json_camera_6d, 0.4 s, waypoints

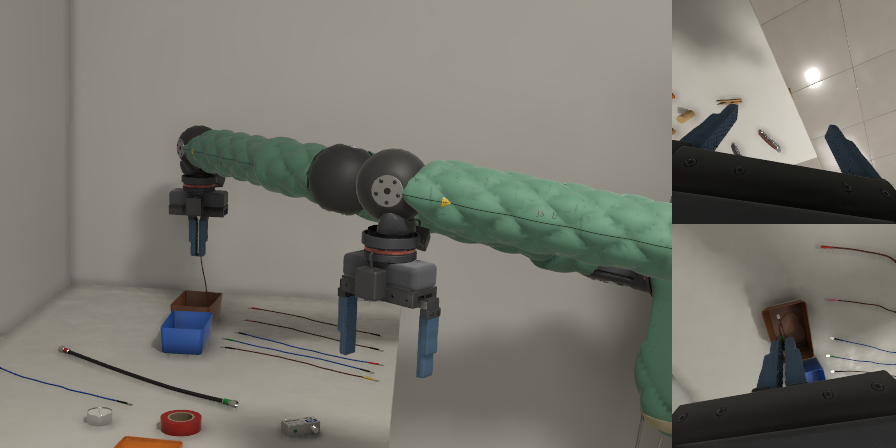R -279 52 2265, -4 98 19, 99 6 -11, 5. L 60 159 1362, -4 98 19, 75 15 -65, 110. Base. Camera 1456, 4 -98 -19
{"right": {"position": [-0.279, 0.052, 2.265], "rotation": [0.120, -0.182, 0.976, 0.992, 0.058, -0.111], "gripper": 0.005}, "left": {"position": [0.060, 0.159, 1.362], "rotation": [0.665, -0.116, 0.738, 0.746, 0.154, -0.648], "gripper": 0.110}, "base": [0.000, 0.000, 0.000]}

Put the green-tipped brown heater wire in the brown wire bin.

{"right": {"position": [-0.295, 0.123, 2.251], "rotation": [0.120, -0.185, 0.975, 0.992, 0.056, -0.111], "gripper": 0.000}, "left": {"position": [0.060, 0.159, 1.362], "rotation": [0.665, -0.116, 0.738, 0.746, 0.154, -0.648], "gripper": 0.110}, "base": [0.000, 0.000, -0.001]}
